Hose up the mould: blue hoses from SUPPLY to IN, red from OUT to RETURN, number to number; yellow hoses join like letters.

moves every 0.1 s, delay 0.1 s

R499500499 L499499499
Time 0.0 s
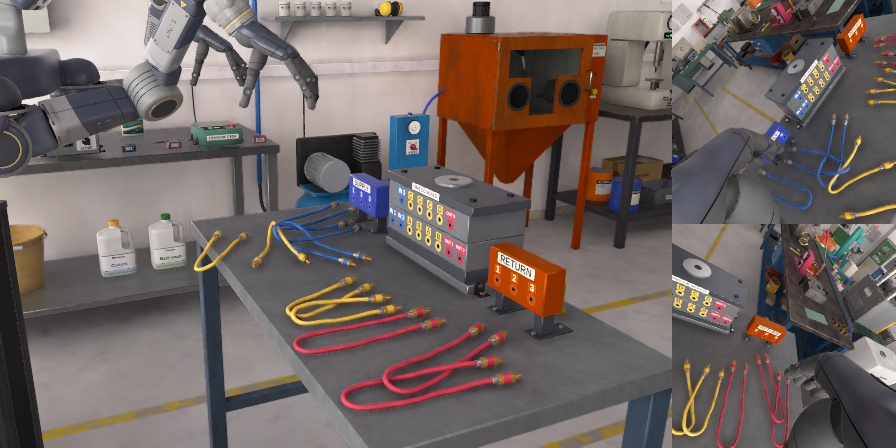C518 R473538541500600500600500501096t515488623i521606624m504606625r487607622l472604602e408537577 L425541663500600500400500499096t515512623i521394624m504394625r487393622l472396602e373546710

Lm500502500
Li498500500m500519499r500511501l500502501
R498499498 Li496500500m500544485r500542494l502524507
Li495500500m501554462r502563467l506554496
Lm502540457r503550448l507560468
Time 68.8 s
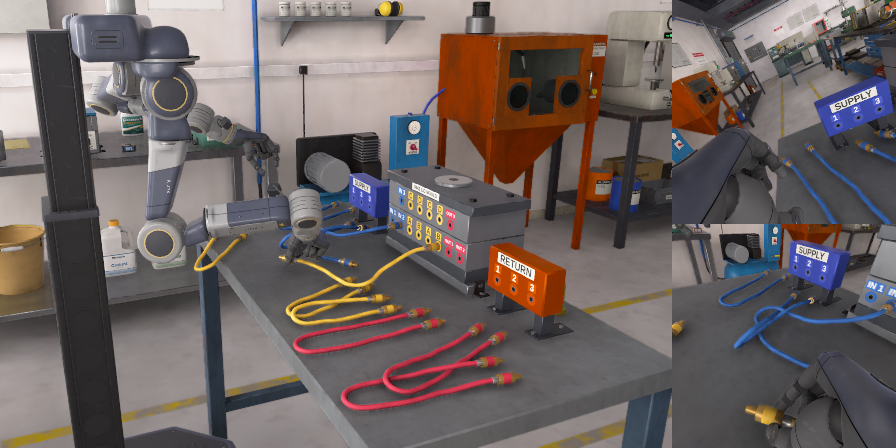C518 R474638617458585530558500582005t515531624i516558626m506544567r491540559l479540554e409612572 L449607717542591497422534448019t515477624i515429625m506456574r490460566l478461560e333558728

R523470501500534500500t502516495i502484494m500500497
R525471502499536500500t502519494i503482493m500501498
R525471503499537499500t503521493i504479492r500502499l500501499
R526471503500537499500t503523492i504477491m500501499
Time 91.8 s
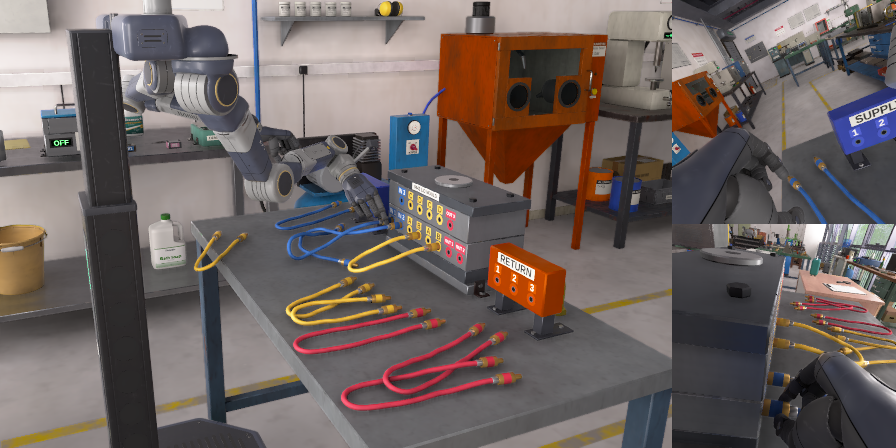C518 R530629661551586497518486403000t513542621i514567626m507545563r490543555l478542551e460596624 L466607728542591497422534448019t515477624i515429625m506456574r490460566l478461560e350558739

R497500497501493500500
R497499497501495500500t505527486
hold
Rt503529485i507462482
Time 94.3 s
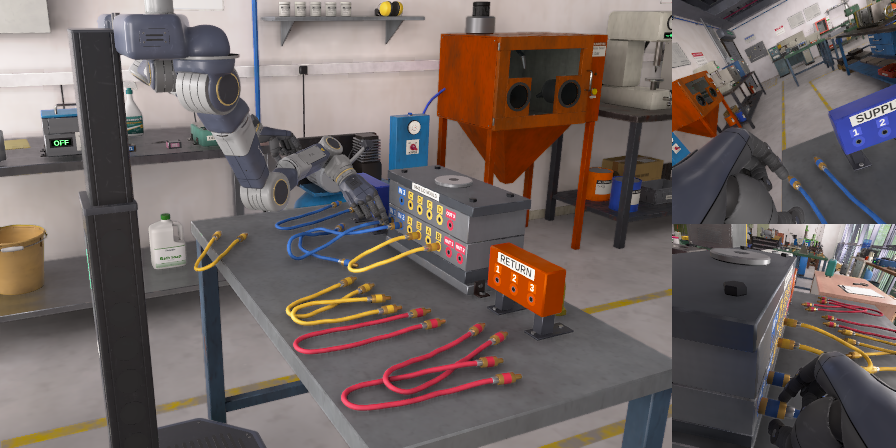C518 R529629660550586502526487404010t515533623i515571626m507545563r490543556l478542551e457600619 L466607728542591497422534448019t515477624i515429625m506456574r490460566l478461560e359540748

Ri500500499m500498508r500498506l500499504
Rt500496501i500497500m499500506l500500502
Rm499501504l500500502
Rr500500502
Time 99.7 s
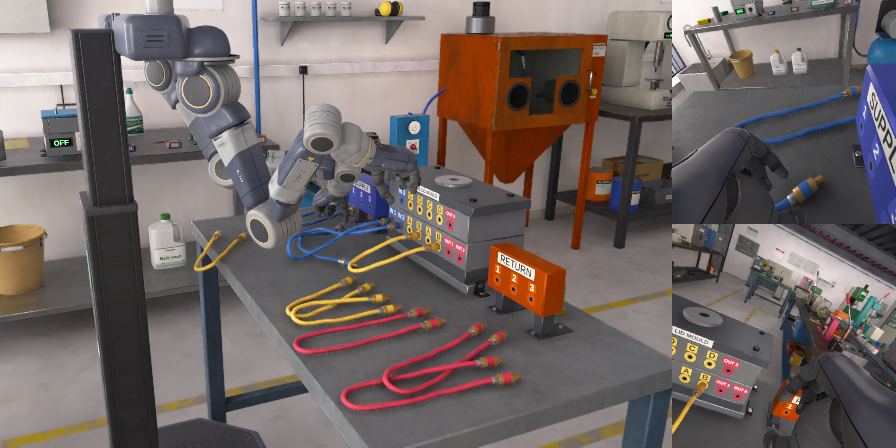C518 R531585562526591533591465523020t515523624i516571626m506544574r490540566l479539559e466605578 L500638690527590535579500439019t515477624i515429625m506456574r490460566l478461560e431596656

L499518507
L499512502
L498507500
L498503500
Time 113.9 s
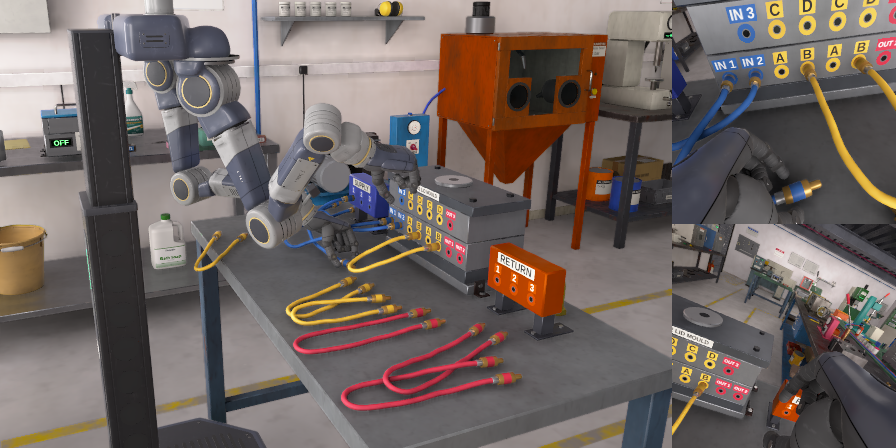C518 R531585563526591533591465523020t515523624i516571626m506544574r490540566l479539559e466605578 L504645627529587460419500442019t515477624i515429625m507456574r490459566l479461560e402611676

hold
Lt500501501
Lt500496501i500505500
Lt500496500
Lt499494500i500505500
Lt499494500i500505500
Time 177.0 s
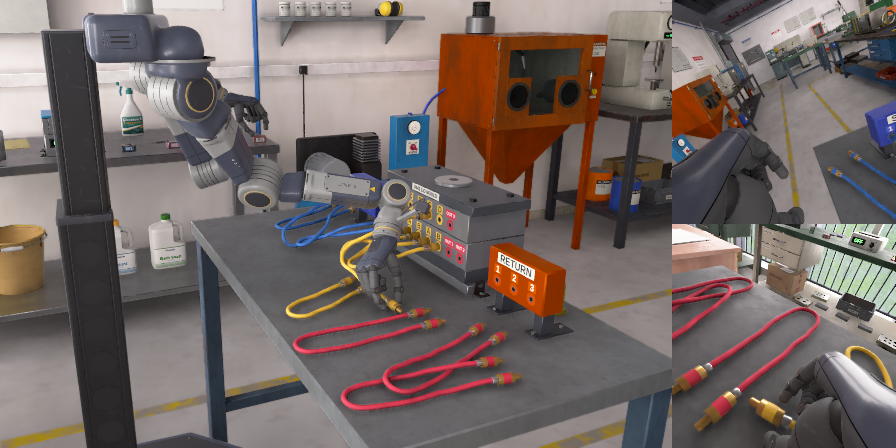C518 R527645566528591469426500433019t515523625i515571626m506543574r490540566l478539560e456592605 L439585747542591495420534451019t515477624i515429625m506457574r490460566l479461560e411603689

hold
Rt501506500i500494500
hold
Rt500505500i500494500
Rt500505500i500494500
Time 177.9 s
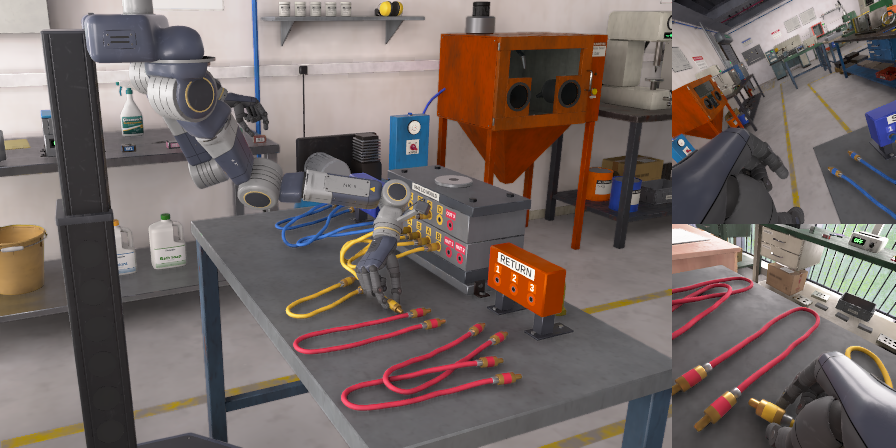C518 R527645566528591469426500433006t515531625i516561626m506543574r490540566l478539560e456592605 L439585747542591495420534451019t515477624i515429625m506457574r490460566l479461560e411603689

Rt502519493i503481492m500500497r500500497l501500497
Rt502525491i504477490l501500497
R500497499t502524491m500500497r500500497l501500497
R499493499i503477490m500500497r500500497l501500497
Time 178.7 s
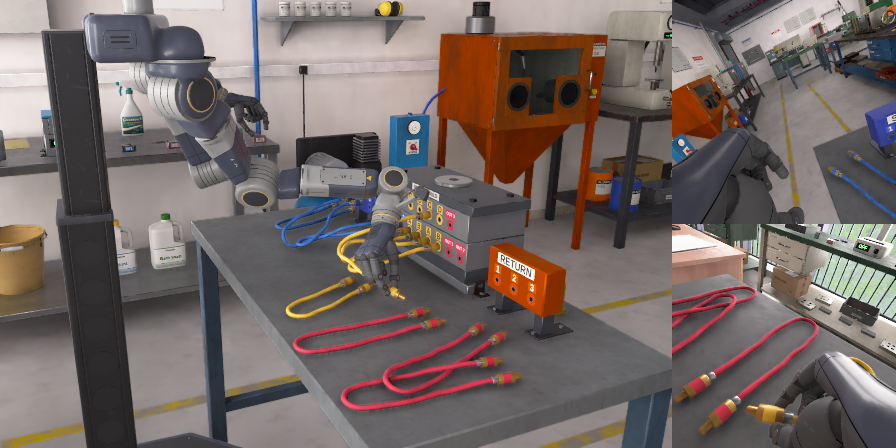C518 R527635567530591471430500429003t513533624i516559626m506544567r490540560l479539554e454592606 L439585747541591495420534451019t515477624i515429625m506457574r490460566l479461560e411603689

R492449513499482499500
R492447514499480499500m500500497r500501498
R491449516499480499500m500501498l500501499
R491453520500480499500e484497509
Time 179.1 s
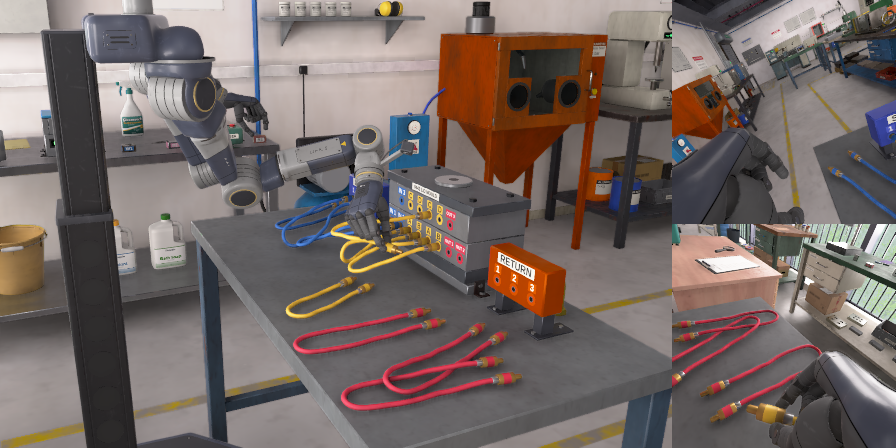C518 R524613574538590480452500412003t513533624i516559626m507544564r490541557l479540552e445593610 L439585747542591495420534451019t515477624i515429625m506457574r490460566l479461560e411603689

R492459527500481500500i504476489m500501499r500501499l500501499e482489518
R491466537499482500500e481488518
R490472543499482499500e481492512
R490476546500482499500r499501499e479489513
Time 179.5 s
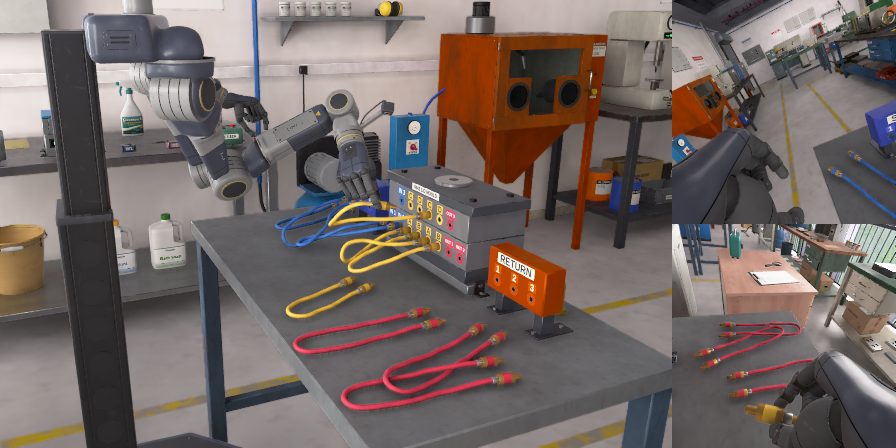C518 R520596589543590491480500402004t513533624i518559626m507545563r490542556l478541551e436589616 L439585747541591495420534451019t515477624i515429625m506457574r490460566l479461560e411603689

R492480547500483499500e478485516
R495485546500483499500e482488512
R501498544500482499500e488496504
R510513540500482499500
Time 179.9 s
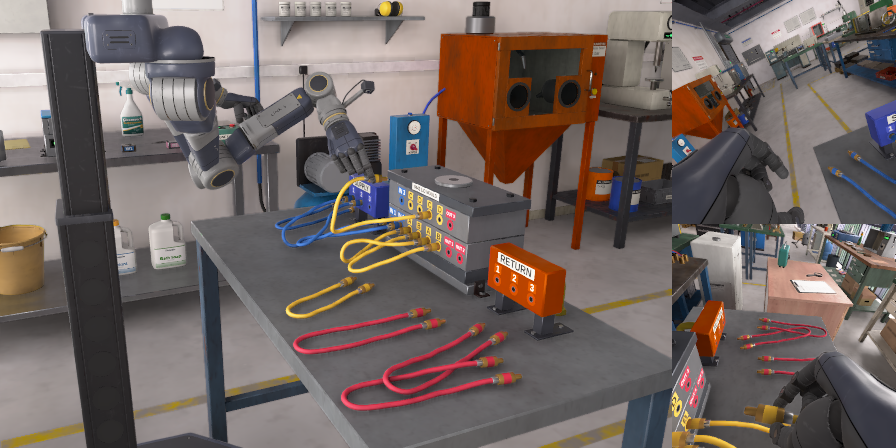C518 R517588610545589503507500400004t512533624i519559626m507545563r490542556l478541551e428584622 L439585747542591495420534451019t515477624i515429625m506457574r490460566l479461560e411603689

R517525537501482499500
R521533534501483499500
R521534528501486499500t508523491r500501500
R518531522501489499500
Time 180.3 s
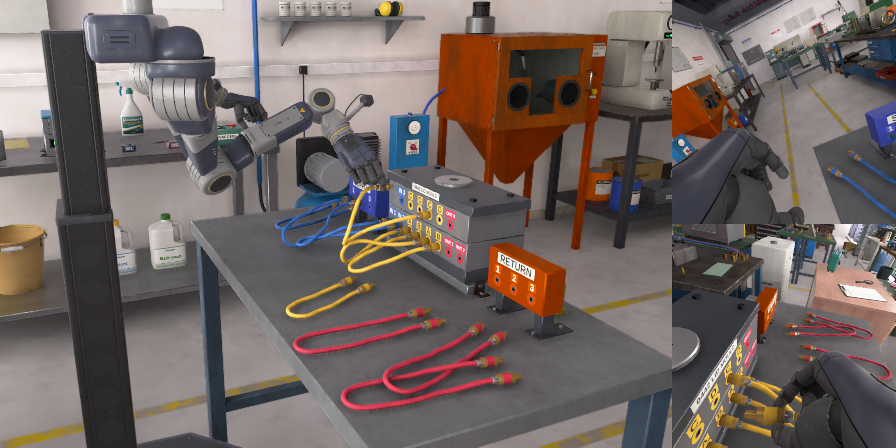C518 R525600628544589515533499406003t511534624i519559626m507545563r490542556l478541551e426587620 L439585747541591495420534451019t515477624i515429625m506457574r490460566l479461560e411603689

R515526515501493500500
R513522508501497500500
R511516503t509523491
R507511502
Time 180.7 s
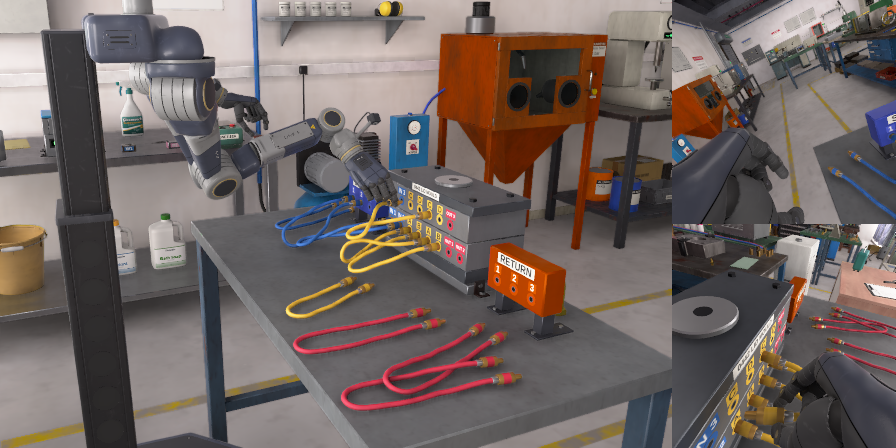C518 R532611634543588519541500409003t511534623i519559626m507545563r490543556l478541551e430589618 L439585747542591495420534451019t515477624i515429625m506457574r490460566l479461560e411603689

R503506500
R500502499t510523491
hold
hold
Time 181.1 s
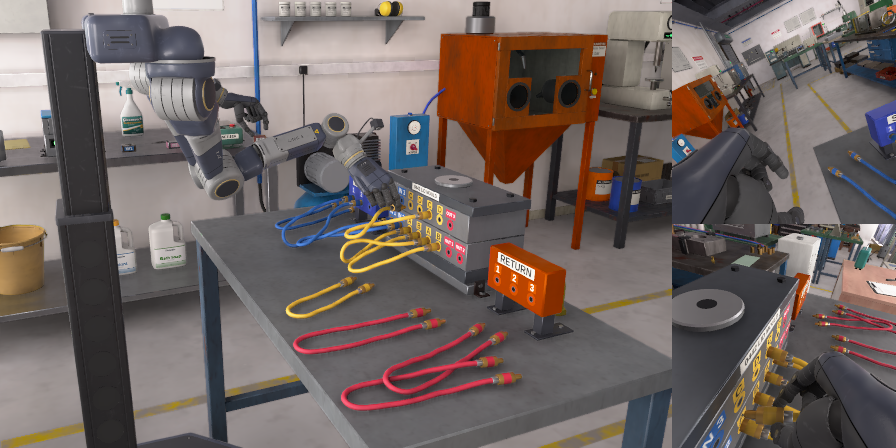C518 R533613635543588519541500409003t512534624i519559626m507545563r490543556l478541551e431589617 L439585747542591495420534451019t515477624i515429625m506457574r490460566l479461560e411603689

hold
R501498499501504498500
R502497499502509497500
R502498500502511497500
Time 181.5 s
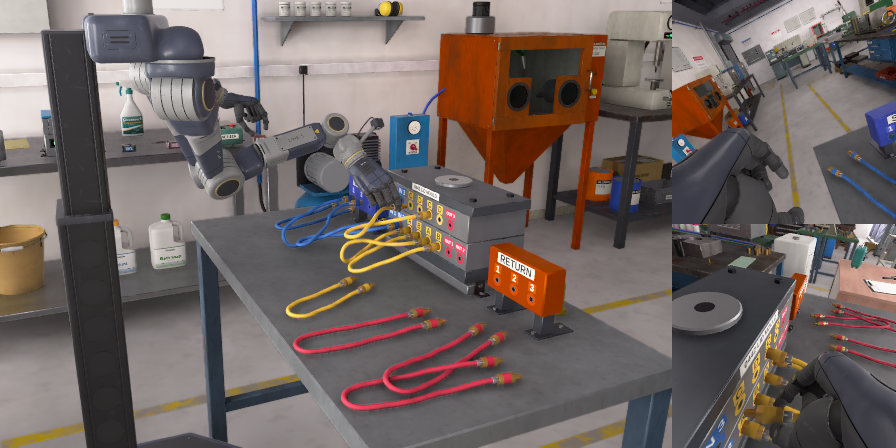C518 R534613635545587518537500407003t513533624i519559626m507545563r490543556l478541551e431589617 L439585747542591495420534451019t515477624i515429625m506457574r490460566l479461560e411603689

R502498500502510497500
R500498499501506498500t510524491
hold
hold
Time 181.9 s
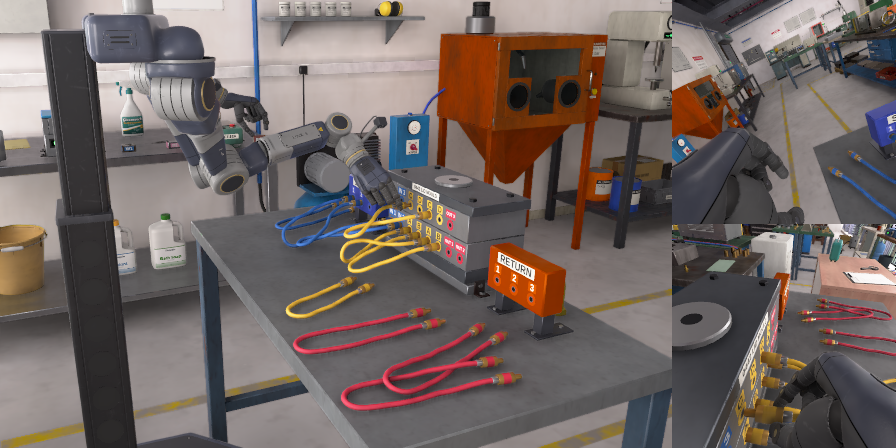C518 R535612635550585514526501403004t514533624i519559626m507545563r490543556l478541551e434587619 L439585747542591495420534451019t515477624i515429625m506457574r490460566l479461560e411603689

hold
R499501500
R499501502
R501501502
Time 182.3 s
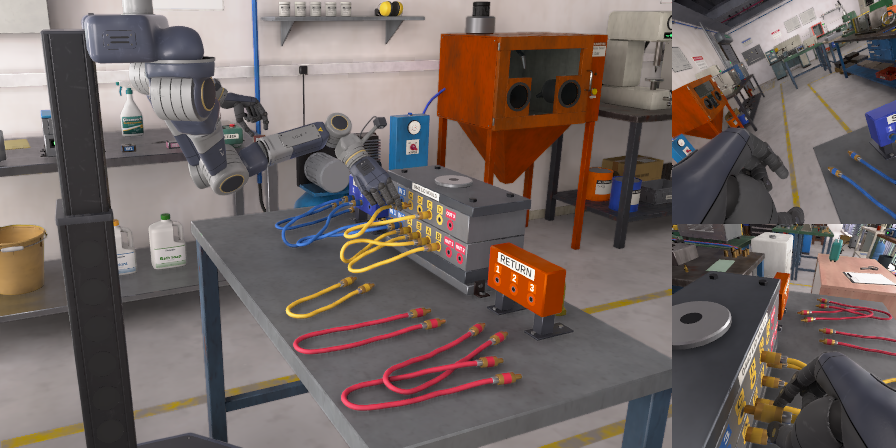C518 R535613636550585514526501403004t515533624i519559626m507545563r490543556l478541551e434587619 L439585747542591495420534451019t515477624i515429625m506457574r490460566l479461560e411603689

R504500502
hold
R502499499
R501499499
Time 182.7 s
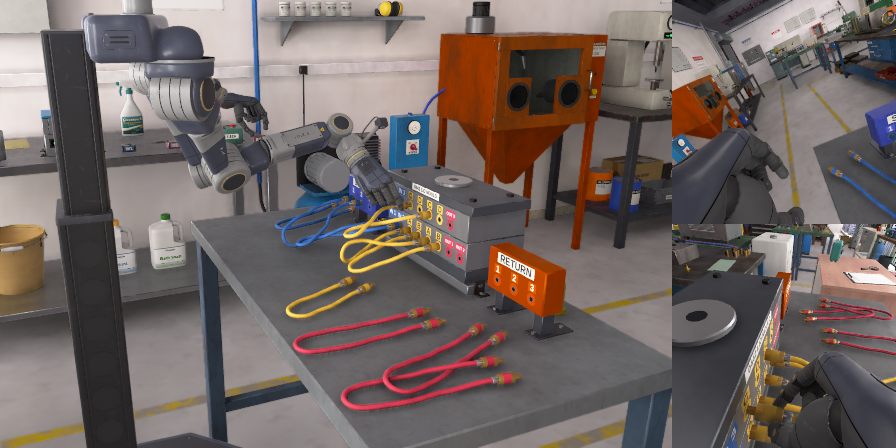C518 R536613637550585514526501403004t515533624i519559626m507545563r490543556l478541551e435586620 L439585747542591495420534451019t515477624i515429625m506457574r490460566l479461560e411603689

hold
Rt509528488i502473486
R502500501501502500500t510534484i504467482
R503500503501505500500t510535483
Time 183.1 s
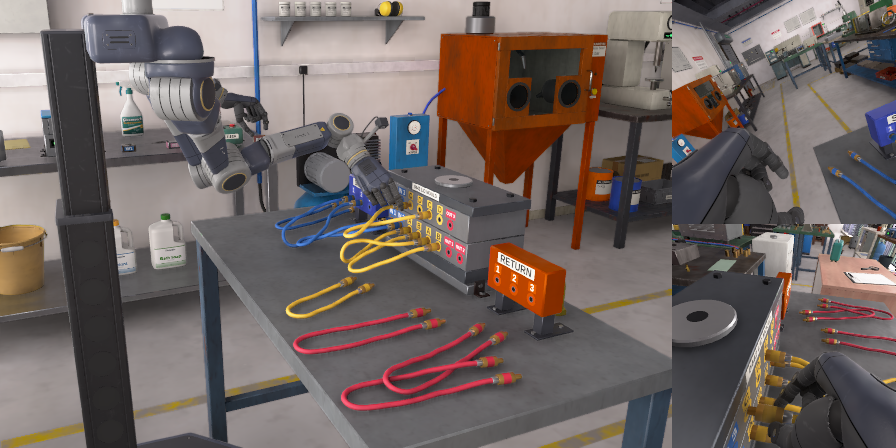C518 R536613637550585514526501403004t514533624i518559625m507545563r490543556l478541551e435586620 L439585747542591495420534451019t515477624i515429625m506457574r490460566l479461560e411603689

R504500504500506500500
R505500504500506500500
R506500504500506499500
R507500505500505500500
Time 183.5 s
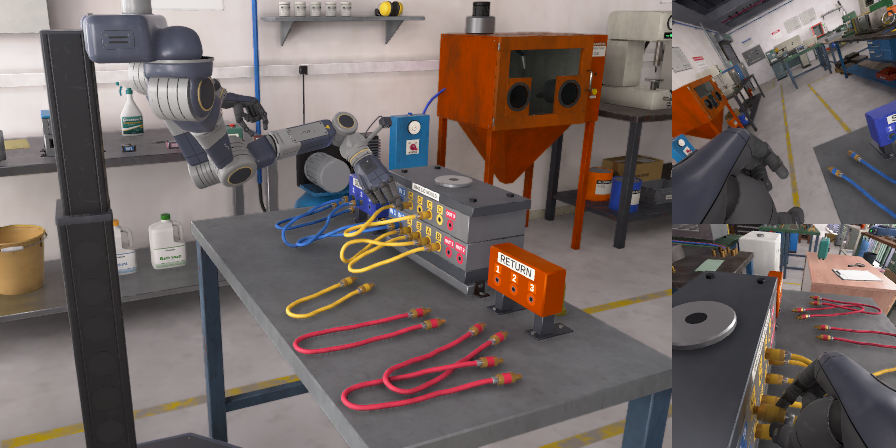C518 R537613639551586510517501401003t513534624i516559625m507545563r490543556l478541551e439583622 L439585747542591495420534451019t515477624i515429625m506457574r490460566l479461560e411603689

R507499506501505500500
R508499506501505499500
R508498506t513531485
R508497505501501499500t508531485i507463480
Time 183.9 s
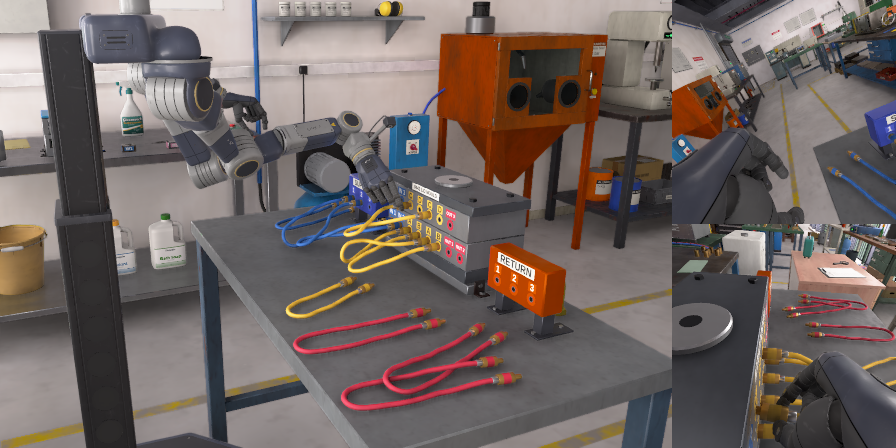C518 R537613639551586505509500400001t511537622i515562626m507545563r490543556l478541551e443579623 L439585746542591495420534451019t515477624i515429625m506457574r490460566l479461560e411603689

R509499503
R509501503501500499500
R507503505
R504503507
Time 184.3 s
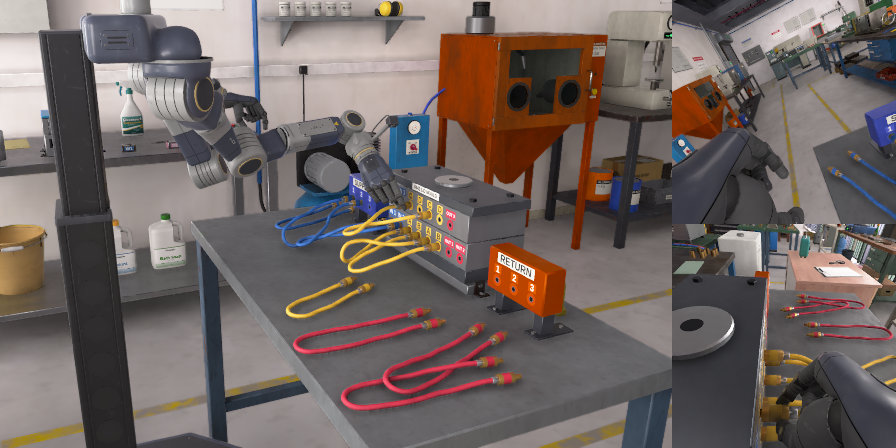C518 R539613639552586504507501400000t508539622i516563626m507545563r490543556l478541551e445578624 L439585746542591495420534451019t515477624i515429625m506457574r490460566l479461560e411603689

R502501507
R502499508501500500500t510527487
R503499506
hold
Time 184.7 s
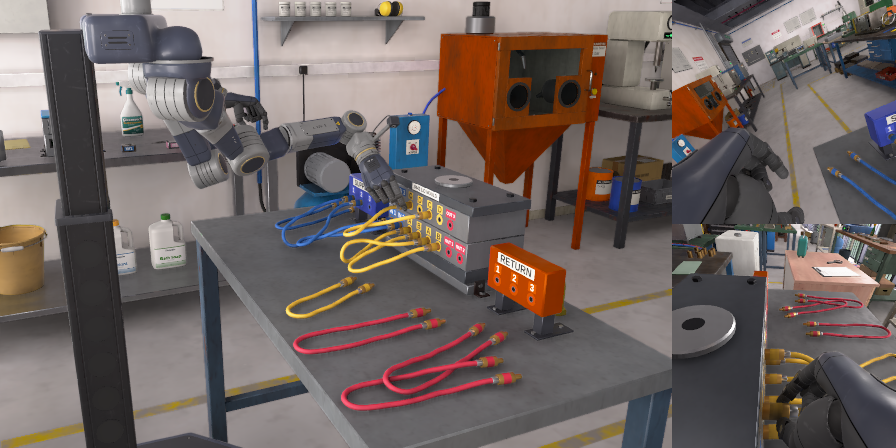C518 R539613640552586503505501400000t508541621i516565626m507545563r490543556l478541551e446577624 L439585746542591495420534451019t515477624i515429625m506457574r490460566l479461560e411603689

R503500504
Rt511525488i507460480
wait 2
R501500503501495500500
R499499500501493500500
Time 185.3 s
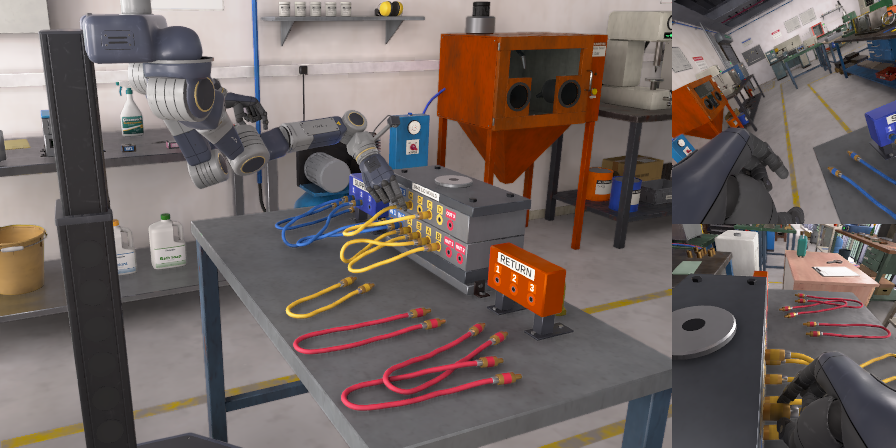C518 R539613640552586503505501400000t508541621i515565626m507545563r490543556l478541551e446577624 L439585746542591495420534451019t515477624i515429625m506457574r490460566l479461560e411603689

R497499498500492499500
R496499497500493499500
R496499498501495500500
R497499499t508528486
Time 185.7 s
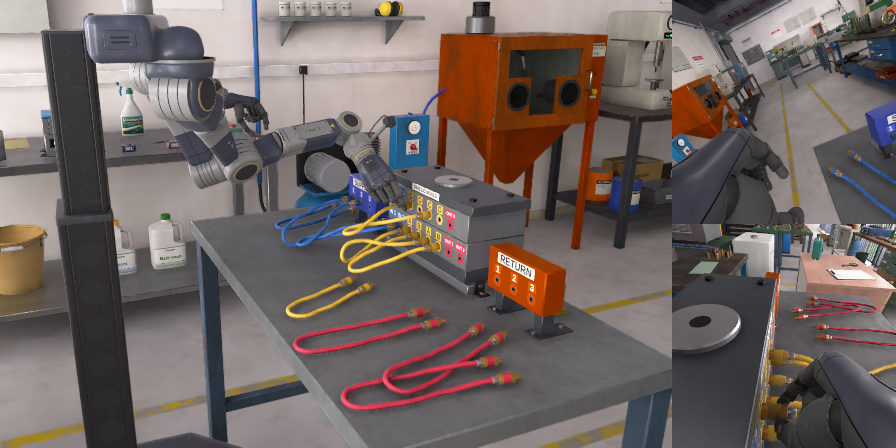C518 R539613639552585508515500401001t510539622i515564626m507545563r490543556l478541551e441581622 L439585747541591495420534451019t515477624i515429625m506457574r490460566l479461560e411603689

hold
hold
hold
Re505502497
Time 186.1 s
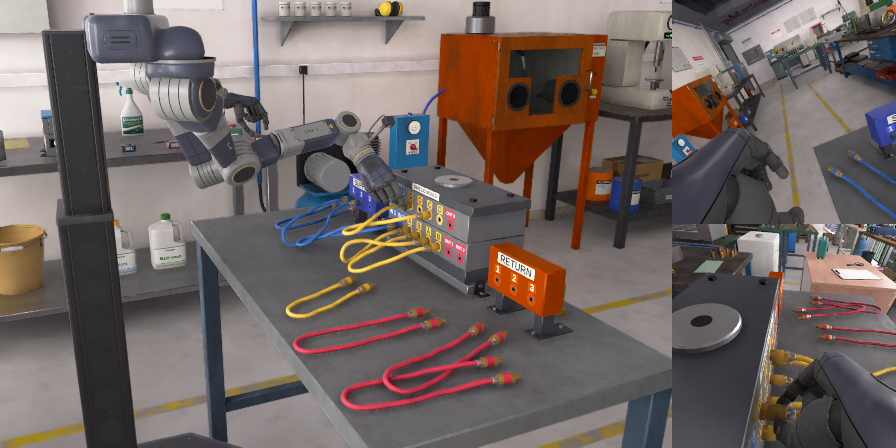C518 R539613639552585510517501401001t510538622i515563626m507545563r490543556l478541551e440582622 L439585747542591495420534451019t515477624i515429625m506457574r490460566l479461560e411603689

Rt506529486e510508491
Re513510488
Re513510488
Re514508488
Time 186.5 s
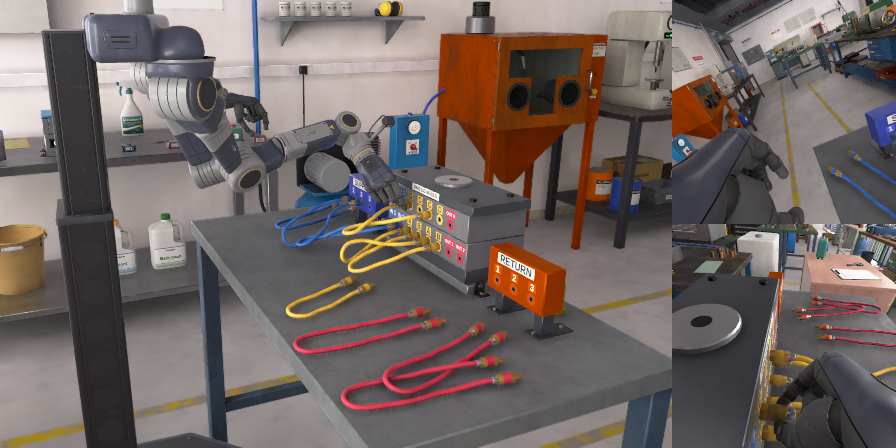C518 R539613639552585510517501401001t510538622i515563626m507545563r490543556l478541551e443585618 L439585747541591495420534451019t515477624i515429625m506457574r490460566l479461560e411603689

Re514508487
Re515507487
Re515505488
Re515504488
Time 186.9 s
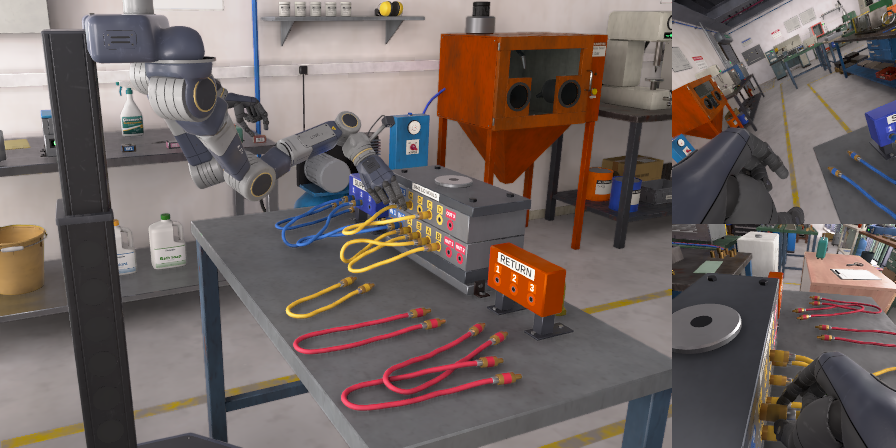C518 R539613639552585510517501401001t510538622i515563626m507545563r490543556l478541551e449589613 L439585747541591495420534451019t515477624i515429625m506457574r490460566l479461560e411603689

Re515503489
hold
hold
Rt505529486
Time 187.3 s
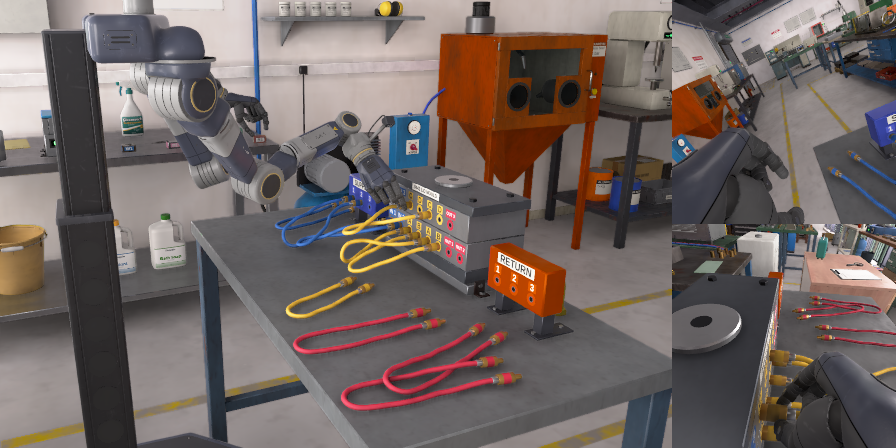C518 R539613639552585510517501401001t510538622i515563626m507545563r490543556l478541551e454590608 L439585747541591495420534451019t515477624i515429625m506457574r490460566l479461560e411603689

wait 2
Rt503517493i504477491
Rt500502500i500498500
Rt500499500i499501500
Rt500498500i499502500
Rt500497499i499502499
Rt501492500i500505499m500500502r500499502l500499501
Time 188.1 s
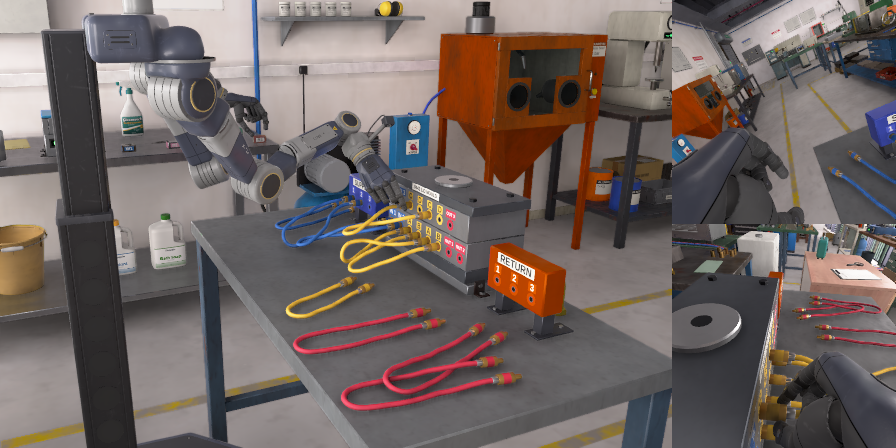C518 R538613639551585510517501402005t510536623i515567627m507545563r490543556l478541551e454590608 L439585747542591495420534451019t515477624i515429625m506457574r490460566l479461560e411603689

Rt503489501i500507498m500499505r500498503l500499503
Rt504490502i500506499m500500506r500497504
Ri500501500m500500506r500499506l501499505
Rt502497501m500500506
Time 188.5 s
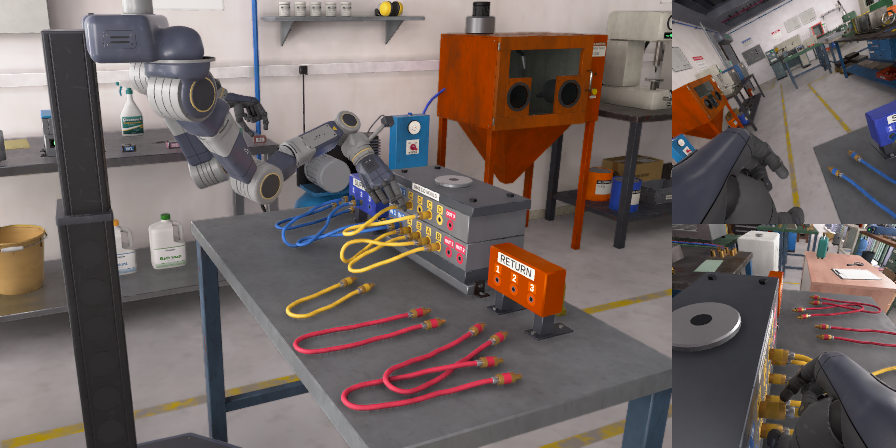C518 R538613640551585510517501402019t513525624i515573625m507544568r490540560l478540554e454590608 L439585747542591495420534451019t515477624i515429625m506457574r490460566l479461560e411603689

R498498498i500497500m500499505r500500504l500500503
R496494497t501500500m500500502l500500502
R492490494t501500500i500499500m500500501r500500502l500500502
R486485488500498500500
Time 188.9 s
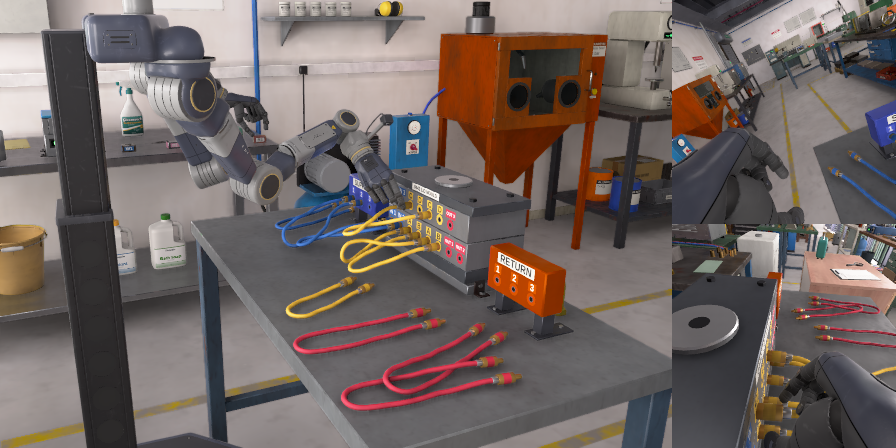C518 R537611639551585510517501402019t514523624i515571625m507544573r490540565l478540558e453591608 L439585747542591495420534451019t515477624i515429625m506457574r490460566l479461560e411603689

R481482478500495500500r500500501
R477483464500491499500
R475487451499488499500
R474493444499486499500
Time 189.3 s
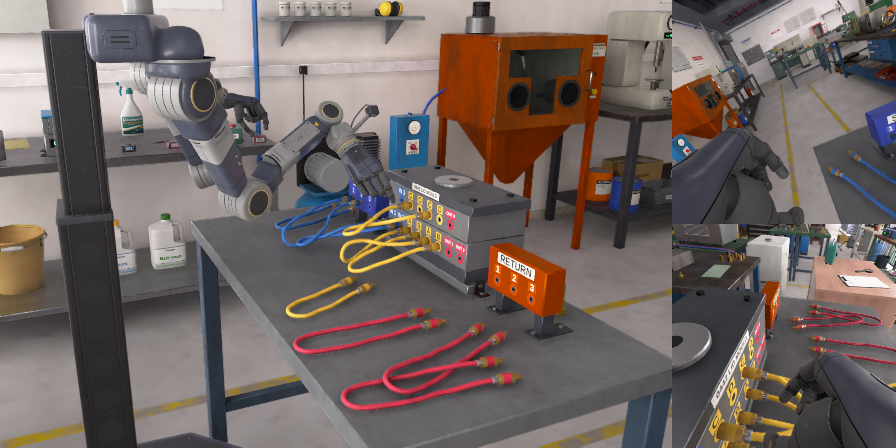C518 R528604627550585516528501404019t515523624i515571625m507544574r490540566l478540559e448599600 L439585747542591495420534451019t515477624i515429625m506457574r490460566l479461560e411603689

R473498442500485499500
R473503442500485499500
R475509444500486499500
R477517450500487499500
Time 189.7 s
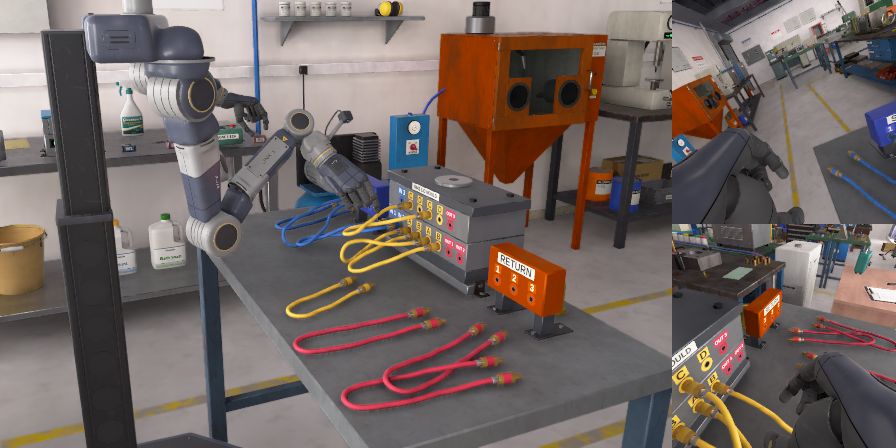C518 R516604603546585527549500413019t515523624i515571625m507544574r490540566l478540559e434610577 L439585746542591495420534451019t515477624i515429625m506457574r490460566l479461560e411603689

R481526459500490500500
R485535469500492500500
R488540475500494499500
R490541479500495499500
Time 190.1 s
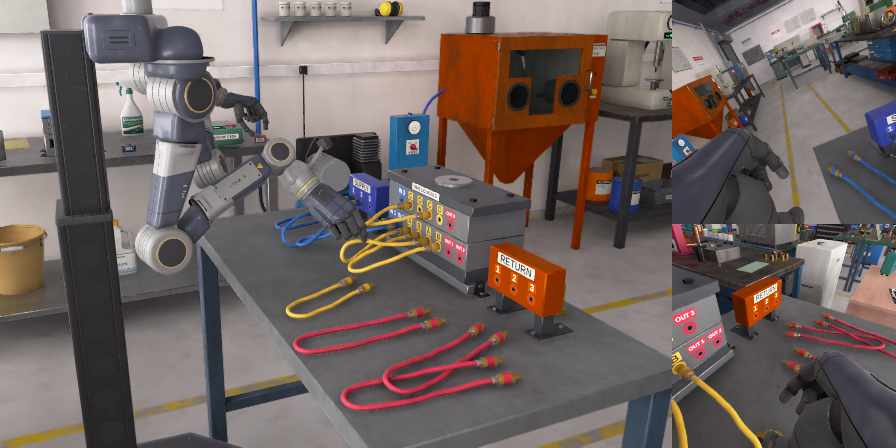C518 R509617586542584534562500422019t515523624i515571625m507544574r490540566l478540559e414610552 L439585746542591495420534451019t515477624i515429625m506457574r490460566l479461560e411603689

R492536482500496500500
R494526487500497500500
R496515492
hold
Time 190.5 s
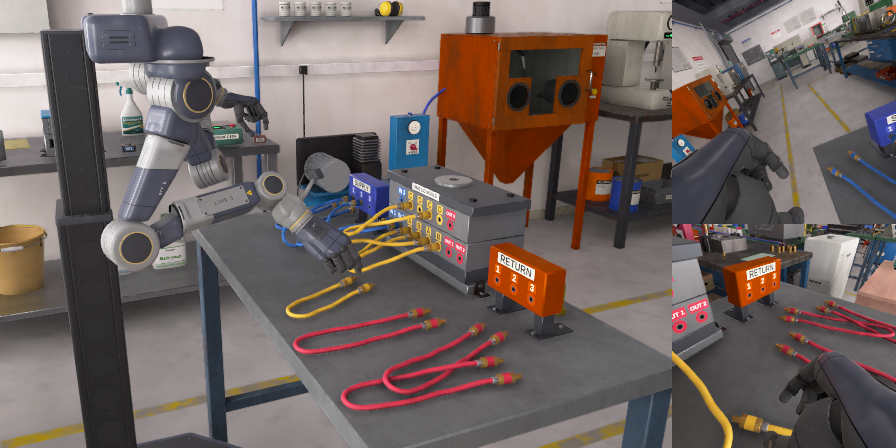C518 R505631580540584536567500425019t515523624i515571625m507544574r490540566l478540559e402604540 L439585746542591495420534451019t515477624i515429625m506457574r490460566l479461560e411603689

R499501499500500500500
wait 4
R499499500
hold
hold
hold
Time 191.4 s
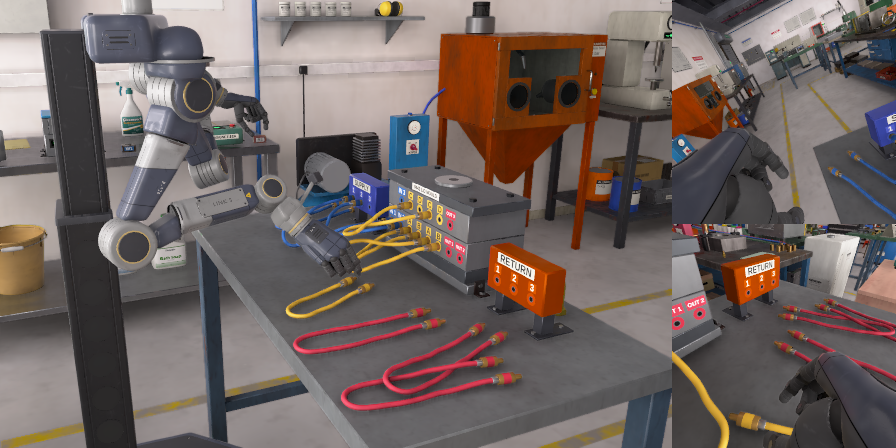C518 R505632580540584536567500425019t515523624i515571625m507544574r490540566l478540559e401603539 L439585746542591495420534451019t515477624i515429625m506457574r490460566l479461560e411603689

R503504501500499500500
R506510503499497501500
R510518505499496502500
R513522506499495502500
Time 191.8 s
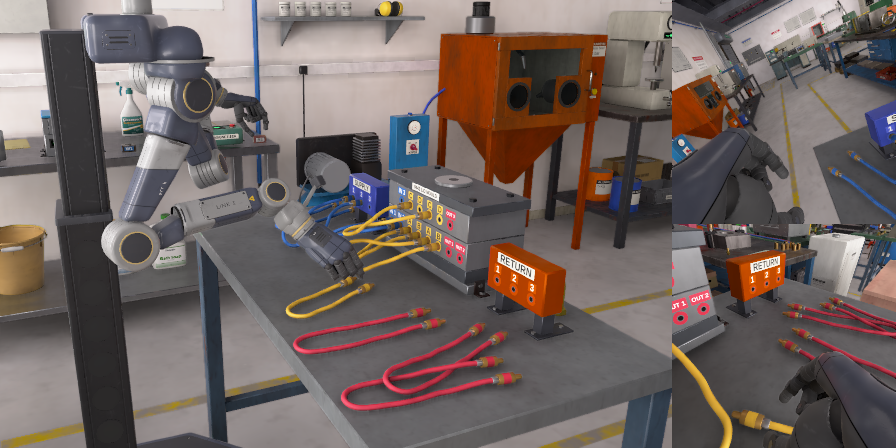C518 R507635581538585536569500427019t515523624i515571625m507544574r490540566l478540559e402604540 L439585746542591495420534451019t515477624i515429625m506457574r490460566l479461560e411603689

R512521507498496501500
R510518507
R506512505500499500500
R502506502
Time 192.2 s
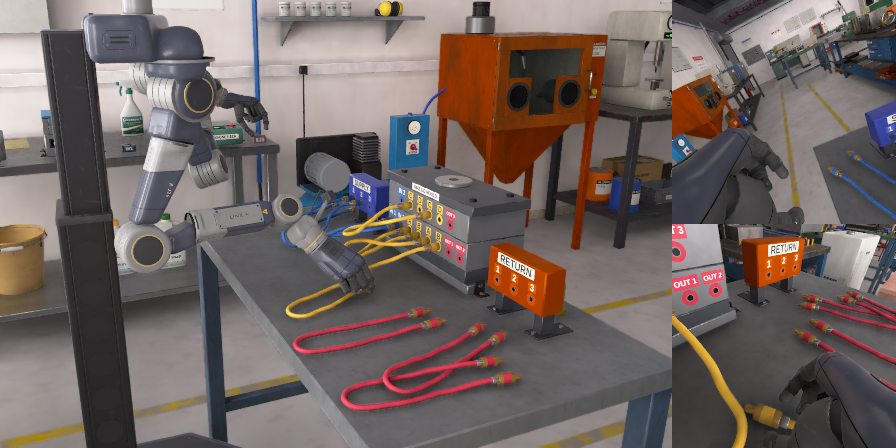C518 R512645584535586536572500431019t515523624i515571625m507544574r490540566l478540559e406607545 L439585747541591495420534451019t515477624i515429625m506457574r490460566l479461560e411603689

R500502500
hold
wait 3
Rt500504500i500496500
Rt500505500i500495500
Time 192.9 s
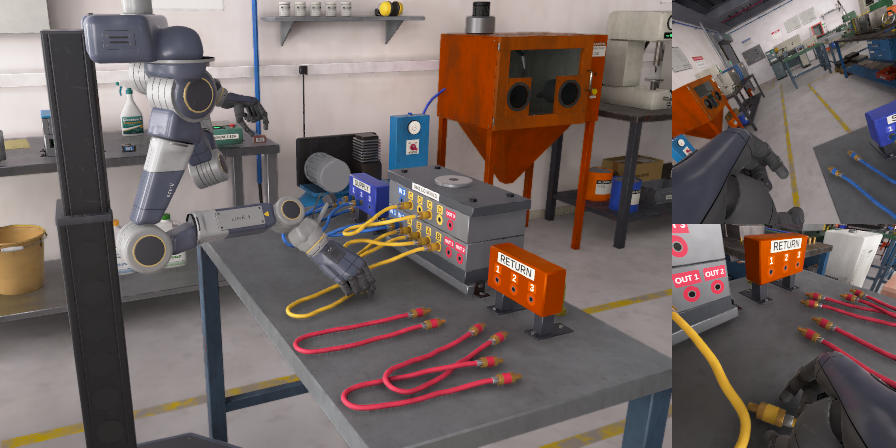C518 R513645585535586537572500431019t515523624i515571625m507544574r490540566l478540559e406607545 L439585747542591495420534451019t515477624i515429625m506457574r490460566l479461560e411603689

Ri500495500
Rt499505500i500495500
Rt499504500i500495500
Rt499504500i500495500
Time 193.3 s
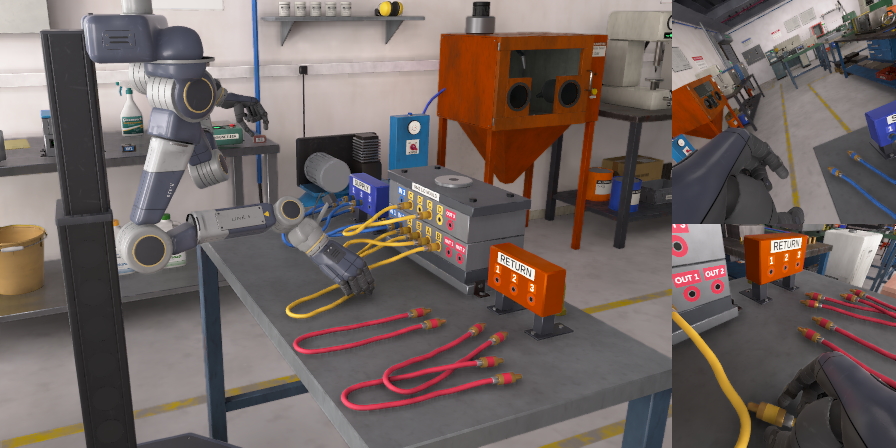C518 R513645585535586537572500431012t516528625i515565626m507544574r490540566l478540559e407607545 L439585747542591495420534451019t515477624i515429625m506457574r490460566l479461560e411603689

Rt499505500i500494500
Rt499505500i501494500
Rt500504499i501495499
Rt500513495i502487495m500500498r500500498l501500499
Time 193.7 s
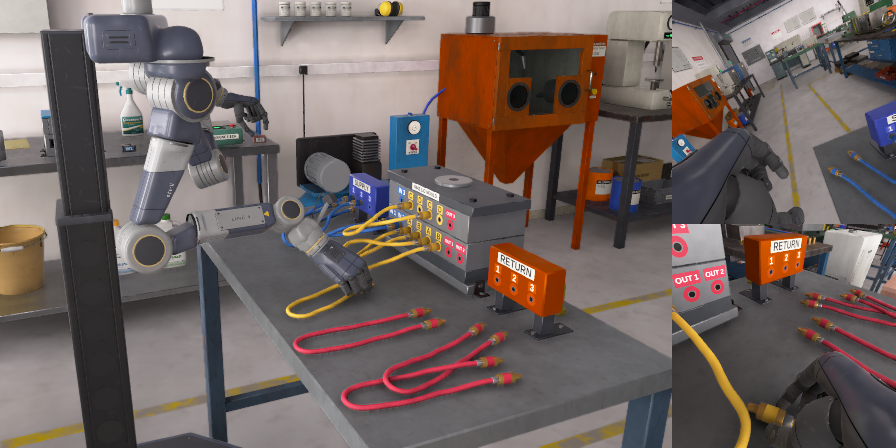C518 R513645585535586537572500431006t516531625i515561626m507544574r490540566l478540559e406607545 L439585747542591495420534451019t515477624i515429625m506457574r490460566l479461560e411603689

Rt501522492i503479491m500500497r500500497l501500497
Rt501518494i503484494m500500497
Rt500512497i501491497m500500497r500500497l501500498
R497498497m500500497r500500497l500500498
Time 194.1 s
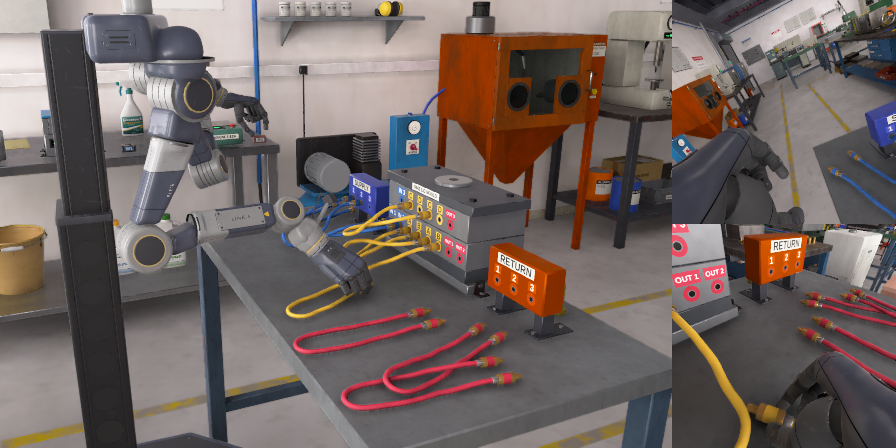C518 R513645585535586537572500431005t516532624i516559625m507544571r490540563l479540557e406607545 L439585747542591495420534451019t515477624i515429625m506457574r490460566l479461560e411603689

R495494495m500500497l500500498
R494487494m500500497r500500497l500500498
R493480493t501511497m500500497l500501498
R495473493500499500500m500500497r500501497l500501498
